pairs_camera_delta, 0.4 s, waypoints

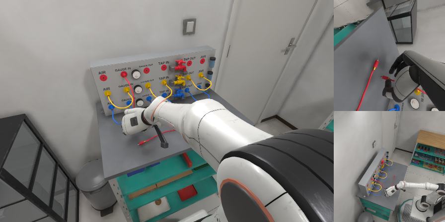R -127 83 773, 7 13 99, -98 20 4, 11, tips 24 43 154, 25 90 156, 9 62 105, -14 57 94, -31 55 84. Base. Head -23 38. Camera 586, 0 -78 -62

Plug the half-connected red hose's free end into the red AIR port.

position x=-3 y=+3 z=+23 rotation rx=-0.2 ry=-0.3 rz=-0.6 grip=+1 thumb thumb_x=+0 thumb_y=+0 thumb_z=+0 index index_x=+0 index_y=+0 index_z=+0 middle middle_x=+0 middle_y=+1 middle_z=+0 ring ring_x=+0 ring_y=+0 ring_z=-1 little little_x=+1 little_y=-1 little_z=-1 | base forward=+0 left=+0 turn_left=+0.0 | head pan=+0.6 tilt=+0.1
